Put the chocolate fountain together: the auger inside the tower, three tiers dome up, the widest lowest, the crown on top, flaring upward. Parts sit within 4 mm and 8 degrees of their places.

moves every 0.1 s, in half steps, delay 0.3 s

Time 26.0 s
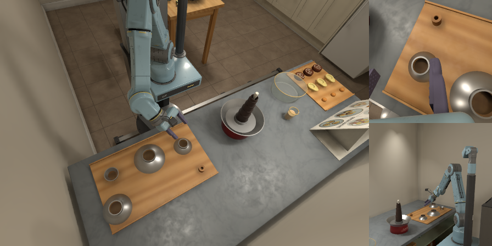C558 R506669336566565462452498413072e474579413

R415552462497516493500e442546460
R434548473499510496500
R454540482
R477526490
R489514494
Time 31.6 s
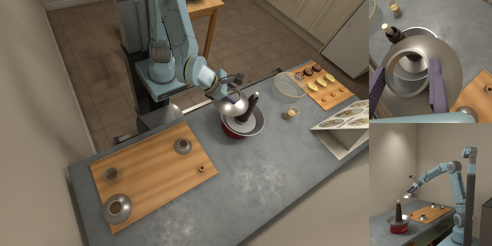C558 R560628356581558493491500400058e489571430

R574504531500488500500
R548510518500492498500
R525512510
R509512506500498500500
hold
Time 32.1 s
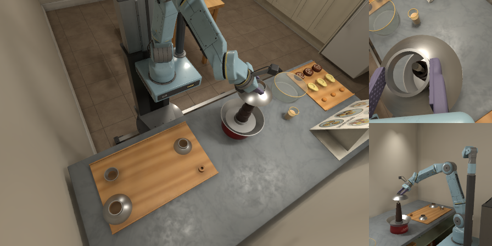C558 R585628367581558504505500400058e497573426

hold
hold
R498512500
R498530500e494504485
R498556500
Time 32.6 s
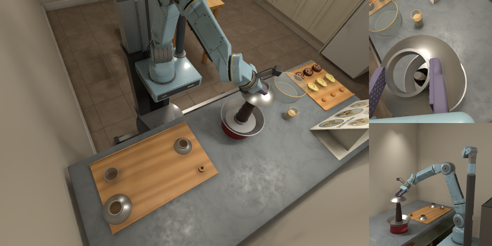C558 R588630368581558506508500400058e498573425

R498576500
R498588502
R498590502
R498586500
R500572500
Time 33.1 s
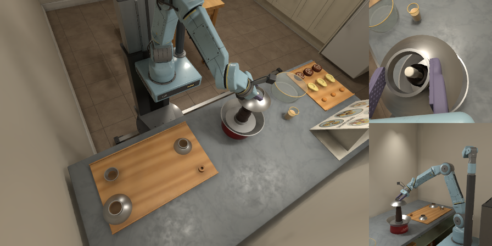C558 R588641368582557506507500400058e498576419

R500554502
R500536502
R498528500
R498530500
R500532500
